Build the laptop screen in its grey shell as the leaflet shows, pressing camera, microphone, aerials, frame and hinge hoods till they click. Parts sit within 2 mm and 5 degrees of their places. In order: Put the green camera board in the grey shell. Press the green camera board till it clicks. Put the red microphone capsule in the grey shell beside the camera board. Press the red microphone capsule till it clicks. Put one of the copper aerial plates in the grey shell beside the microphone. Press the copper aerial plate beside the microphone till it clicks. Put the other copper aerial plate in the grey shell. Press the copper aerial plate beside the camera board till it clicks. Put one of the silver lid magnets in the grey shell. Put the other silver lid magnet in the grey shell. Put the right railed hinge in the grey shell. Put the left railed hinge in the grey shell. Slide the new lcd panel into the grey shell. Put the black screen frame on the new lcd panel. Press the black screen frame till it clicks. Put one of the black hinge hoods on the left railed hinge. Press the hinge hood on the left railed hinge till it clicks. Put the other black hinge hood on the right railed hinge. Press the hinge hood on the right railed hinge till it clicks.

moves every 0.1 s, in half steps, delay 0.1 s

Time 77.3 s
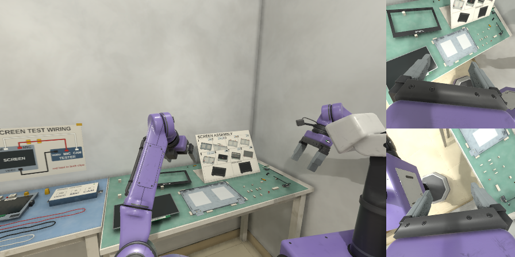C512 R606567414458591498499501600094e695567400 L490562417526573563596489473094e469588330

hold
R500498500 L500498500
R500492500e500492500 L500492500e500492500
R500484500e500484500 L500484500e500484500
R500474500e500474500 L500474500e500474500
R501466498e500466500 L501466498e500466500
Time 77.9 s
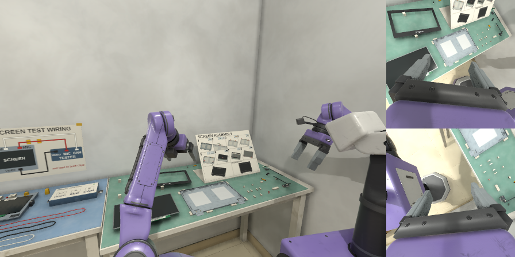C512 R606564414458591498499501600094e695565400 L490560417526573563596489473094e469586330

R501456498e500456500 L500456500e500456500
R500448500e500448500 L500448500e500448500
R500440500e498442499 L500440500e502440501
R500436500e497440498 L501434498e502438504
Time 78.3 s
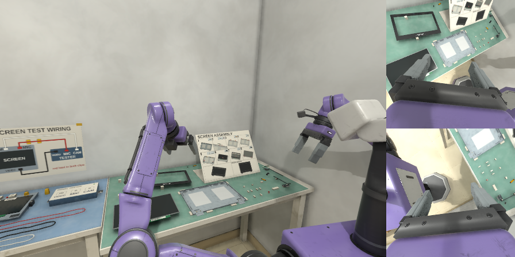C512 R606556414458591498499501600094e695557400 L490552417526573563596489473094e469577330

R500436500e497442498 L501436498e502440504
R500442500e498444499 L500442500e501444503
R500446500e500446500 L500448500e500446500
R500448500e502448501 L499448502e500446500
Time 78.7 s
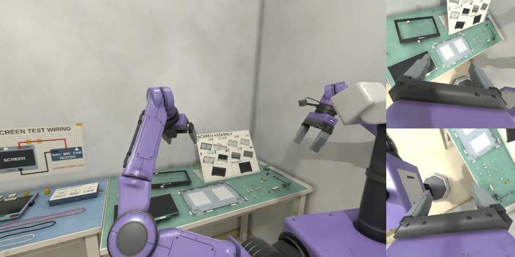C512 R606546414458591498499501600094e694547400 L490542417526573563596489473094e469568331

R500446500e500448500 L500446500e500446500
R500448500e500448500 L500448500e500448500
R500448500e500448500 L501446498e500448500
R500450500e502448501 L500448500e500448500
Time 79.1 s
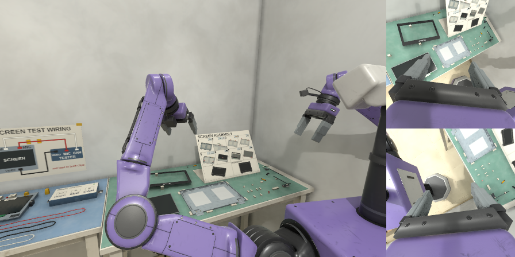C512 R606537414458591498499501600094e694538400 L490533417526573563596489473094e469559331

R500446500e500446500 L500446500e500446500
R502446501e500446500 L502448501e500446500
R502444501e500446500 L502444501e500446500
R501446498e500446500 L500446500e500446500
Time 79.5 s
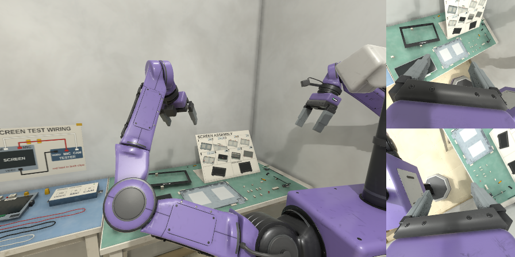C512 R606528414458591498499501600094e694529400 L490524417526573563596489473094e469549331

R501448498e500448500 L500446500e500448500
R501450498e500450500 L500450500e500450500
R500450500e500450500 L501450498e500450500
R500450500e500450500 L500450500e498450499
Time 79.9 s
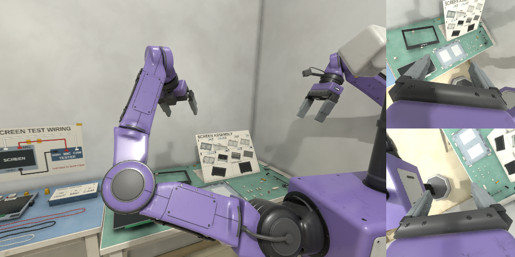C512 R606519414458591498499501600094e694520400 L490515417526573563596489473094e469541331

R500448500e500446500 L500448500e500448500
R500444500e500446500 L500446500e500446500
R500446500e500446500 L500446500e500446500
R500446500e500446500 L500446500e500446500
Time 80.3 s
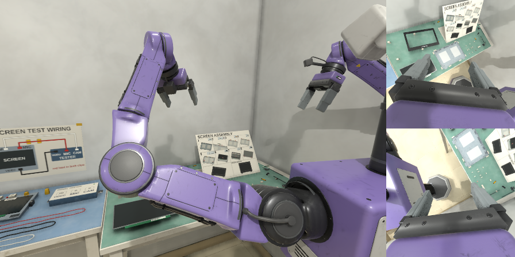C512 R606510414458591498499501600094e694511400 L490506417526573563596489473094e469532331

R500448500e500448500 L500446500e500446500
R500448500e500448500 L500448500e500448500
R500448500e500448500 L501448498e500448500
R500448500e500448500 L501448498e500448500
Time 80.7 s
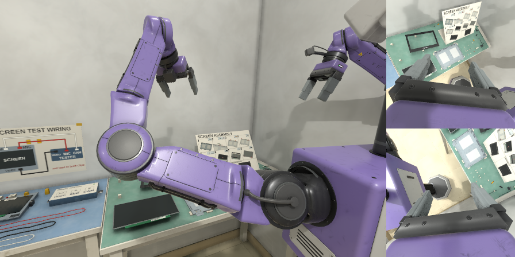C512 R606501414458591498499501600094e694502400 L490497417526573563596489473094e469523331

R500450500e502448501 L500450500e500450500
R500448500e502448501 L500448500e500448500
R500446500e500446500 L500446500e500446500
R500444500e500446500 L500444500e500446500
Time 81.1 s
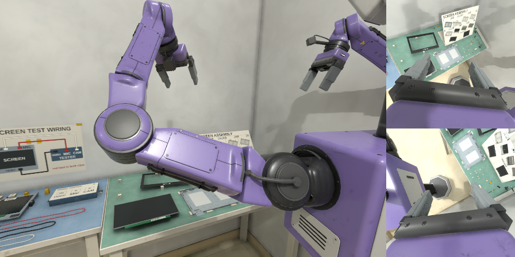C512 R606492414458591498499501600094e694493400 L490488417526573563596489473094e469514331

R501448498e500446500 L500448500e500446500
R501452498e503450502 L500452500e499452497
R502460501e506456502 L500460500e498458496
R502470501e503466502 L500468500e498466496
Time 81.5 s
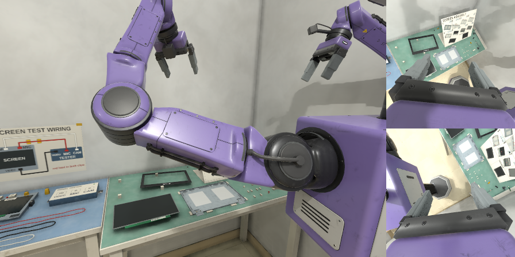C512 R606484414458591498499501600094e695485400 L490480417526573563596489473094e469505330

R500480500e502476501 L500480500e498478499
hold
hold
hold
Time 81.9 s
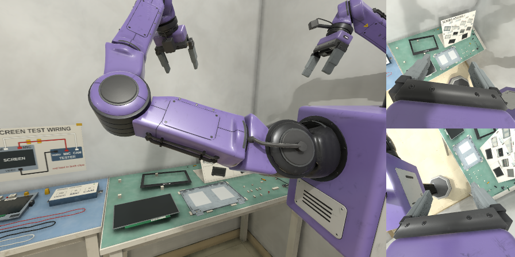C512 R606481414458591498499501600094e695482400 L489477417526573563596489473094e469503330

R500498500
B500500504
B500500511
B500500520
L499498497 B500500529
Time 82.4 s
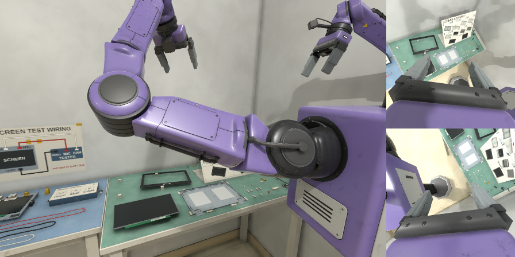C512 R605481414458591498497501600094e693482403 L488477415525573563596489474094e469503327

B500500538
L498498496 B500500547
R498498499 B500500554
B500500561
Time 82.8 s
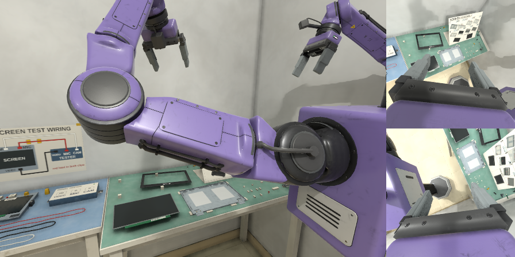C512 R595481414458591493486501599094e683482413 L479477401518573566598489485094e470503310

B500500567
R498500499 L499500497 B500500573
B500500578
L499500497 B500500582
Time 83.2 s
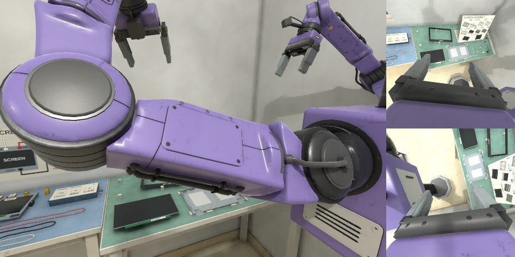C512 R578481411460591485468501595094e663482427 L466477376505573568599489504094e475503284

B500500586
B500500588
B500500590
B500500590
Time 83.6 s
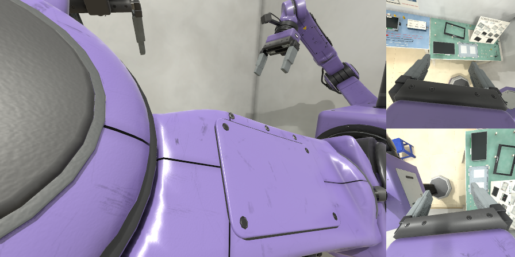C512 R558481402465591476446501584094e637482439 L458477342489573567596489527094e488503255

B500500590
B500500589
B500500587
B500500583
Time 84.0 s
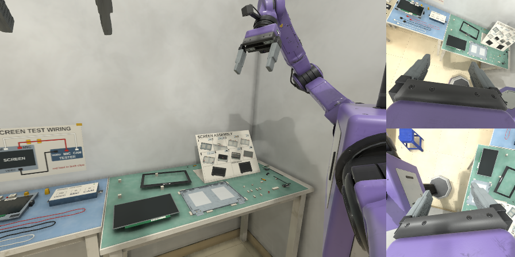C512 R540481389472591468427501568094e608482444 L458477306473573563586489550094e509503229

B500500579
B500500574
B500500569
B500500562
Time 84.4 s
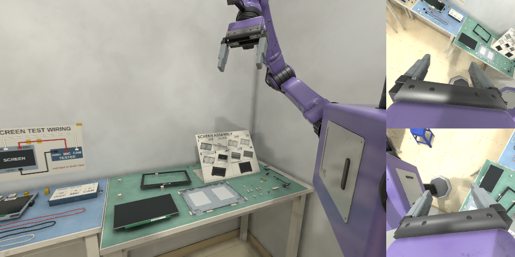C512 R527481374480591463414501551094e582482442 L465477275460573555573489567094e531503212

B500500555
B500500547
B500500540
L500500504 B500500531
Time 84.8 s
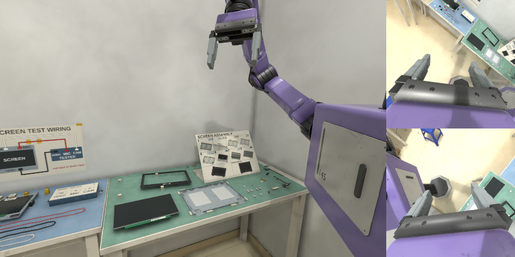C512 R521481362485591461407501538094e566482438 L474477255452573549562489577094e547503203

R501500503 B500500522
B500500512
L498498503
R501500503 B503500495
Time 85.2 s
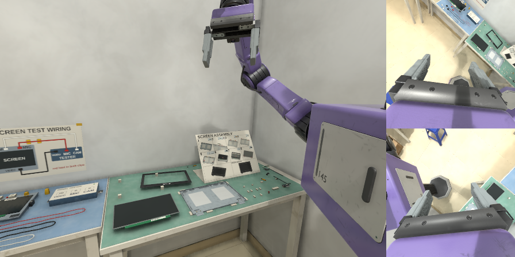C512 R519481357487591460405501532094e561482437 L478477249450573546558489581094e552503200

B506500486
B511500477
L495502504 B514500469
R497500505 B519499461
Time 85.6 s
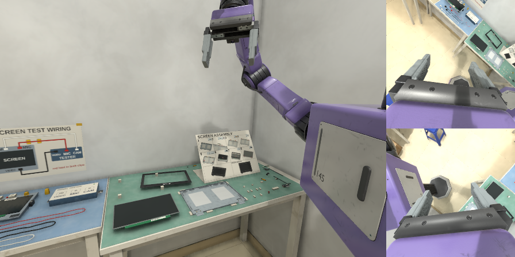C512 R518481361486591460407501536094e564482440 L472477254451573548561489578094e542502204

L497502505 B522499453
L497500505 B526499447
B529498441
B532498433
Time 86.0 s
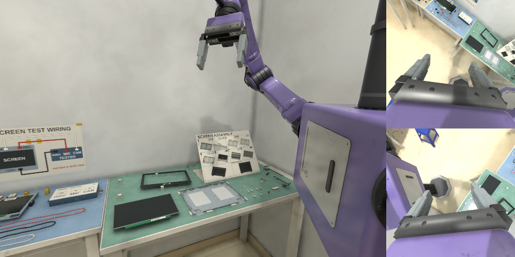C512 R515481375481591463412501548094e571482446 L455477275458573554571489570094e516502216

B534498428
R500502504 L500500504 B536497425
B539497419
L502498504 B541497416
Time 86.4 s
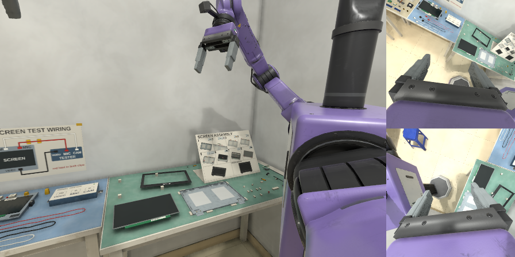C512 R513481395473591467424501565094e584482454 L434477310470573561584489554094e481502241

B542497415
B542496411
B543496409
B544496410
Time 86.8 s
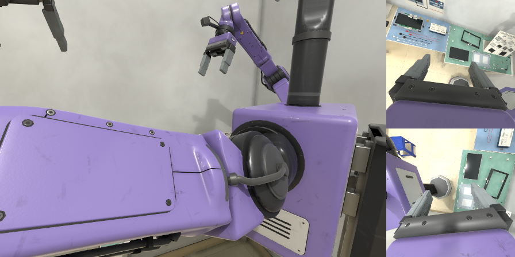C512 R517481420466591475442501582094e600482459 L419477356486573567594489532094e448502278

B544496412
B543496412
L502500501 B541496413
B540496417
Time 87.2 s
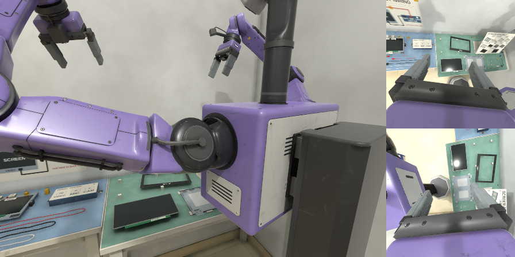C512 R527481443461591484464501593094e617482461 L416477406503573568599489507094e425502323

B539497421
B537497426
B534497430
B531497434
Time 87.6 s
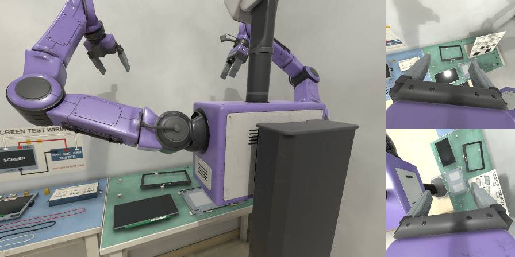C512 R540481461458591493486501599094e632482459 L424477449518573566598489485094e414502365

L502498497 B528498442
B525498449
B522498456
L499498494 B519498462
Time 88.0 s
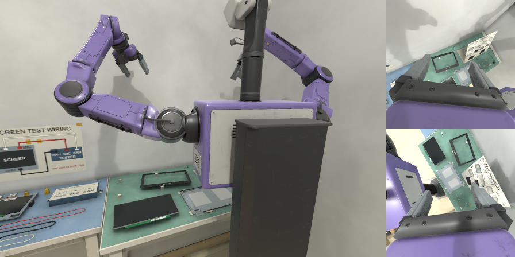C512 R553481472458591500502501600094e642482455 L436477479528573562595489470094e413502396

B515499470
L498500496 B510499478
R498498496 B506499486
L496498491
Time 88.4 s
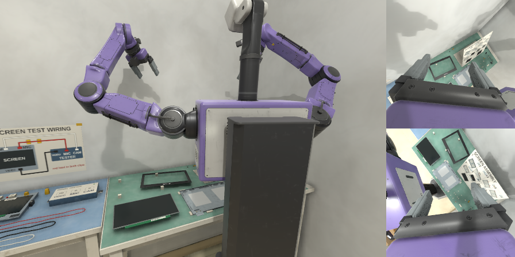C512 R559481478458591503509501600094e646482454 L443477493533573560592489463094e413502409

hold
L498498496
L500500500
hold
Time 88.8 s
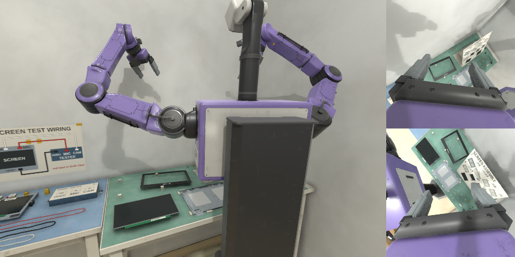C512 R559481477458591503510501600094e646482454 L443477492533573560592489462094e413502409

hold
hold
hold
L497502501500500500460 B500500500
